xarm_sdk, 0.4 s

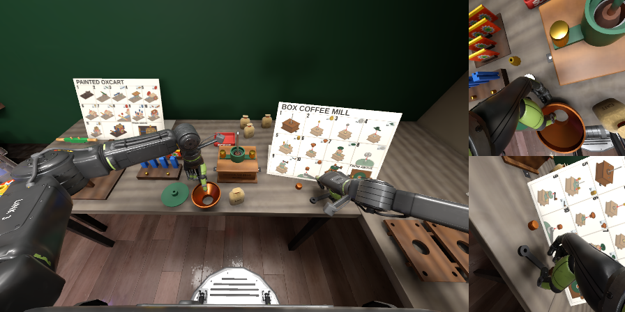R 409 -350 29, 10 -30 -95, 94 33 0, 16, tips 18 25 107, 17 68 108, 6 44 74, -10 40 66, -21 39 60. L 430 116 43, -57 -21 -79, -74 -28 61, 28, tips 15 -25 124, 24 -68 125, 7 -69 125, -10 -40 62, -21 -40 58. Base. Head 0 47. Camera 102 -1 558, 69 0 -73, 0 -100 0
right.set_servo_cartesian([408.9, -349.7, 29.3, -179.9, 18.7, 109.3])
right.set_gripper_position(139)
right.move_thumb(17.5, 25.2, 106.6)
right.move_index(17.1, 68.2, 107.9)
right.move_middle(6.5, 43.6, 74.3)
right.move_ring(-10.1, 40.2, 66.2)
right.move_little(-21.4, 39.0, 59.7)
left.set_servo_cartesian([429.7, 115.8, 42.6, 142.3, 0.4, -69.6])
left.set_gripper_position(251)
left.move_thumb(15.2, -25.3, 124.0)
left.move_index(23.6, -68.5, 124.9)
left.move_middle(6.7, -68.7, 125.0)
left.move_ring(-9.8, -39.9, 62.4)
left.move_little(-21.3, -39.5, 57.5)
base.move(0.0, 0.0, 0.0)
head.move(0.2, 46.6)

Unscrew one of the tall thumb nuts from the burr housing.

right.set_servo_cartesian([409.0, -349.6, 29.4, -179.9, 18.7, 109.3])
right.set_gripper_position(141)
right.move_thumb(17.4, 25.8, 107.0)
right.move_index(17.1, 68.3, 108.0)
right.move_middle(6.5, 43.7, 74.4)
right.move_ring(-10.1, 40.2, 66.3)
right.move_little(-21.1, 39.1, 59.7)
left.set_servo_cartesian([455.2, 123.3, 82.4, 145.5, -0.2, -70.9])
left.set_gripper_position(267)
left.move_thumb(15.2, -24.4, 124.0)
left.move_index(23.6, -69.7, 124.9)
left.move_middle(6.7, -69.6, 125.0)
left.move_ring(-9.8, -39.9, 65.9)
left.move_little(-21.0, -39.6, 58.6)
base.move(-0.1, 0.1, 0.0)
